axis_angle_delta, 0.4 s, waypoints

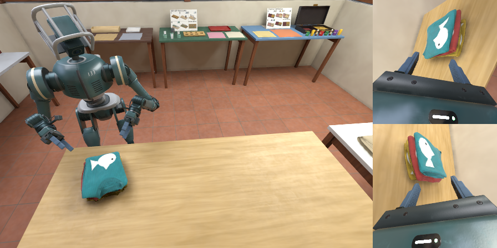R 448 -130 162, 73 54 -43, 53 -3 85, 77. L 466 144 162, 66 -61 -44, -54 3 -84, 76. Base. Camera 1161 217 842, -66 28 -70, 38 93 1

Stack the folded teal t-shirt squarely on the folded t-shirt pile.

right position: 0.3 -1.8 3.9; rotation: 0.06 1.00 -0.01 7.8; gripper: 8.7
left position: 0.5 1.9 3.9; rotation: 0.07 1.00 0.00 7.5; gripper: 8.7
base: 0.0 0.0 0.0
